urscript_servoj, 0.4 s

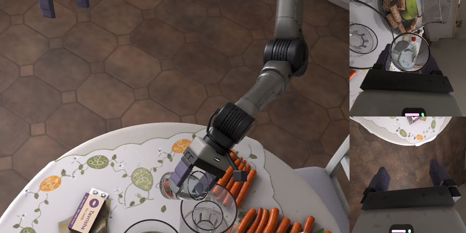R joints 75 31 -57 102 -111 87 -22, 586 -89 417, 39 35 -85, 92 -17 35, 94. L joints 41 25 -9 73 -146 57 48, 742 378 258, 82 -11 -56, 38 -62 68, 66. Torso joints 385. Camera 1174 611 1344, -44 -28 -85, -56 83 2
servoj([1.3023, 0.5353, -0.9901, 1.7789, -1.9345, 1.5236, -0.3775]) # right
rq_move(0) # right
servoj([0.7191, 0.4388, -0.1584, 1.2810, -2.5510, 0.9898, 0.8358]) # left
rq_move(76) # left
set_torso([0.385])

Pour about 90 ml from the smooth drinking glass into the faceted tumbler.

servoj([1.3026, 0.5346, -0.9902, 1.7776, -1.9348, 1.5232, -0.3782]) # right
servoj([0.7230, 0.3860, -0.0689, 1.2307, -2.5718, 0.9977, 1.0313]) # left
rq_move(103) # left
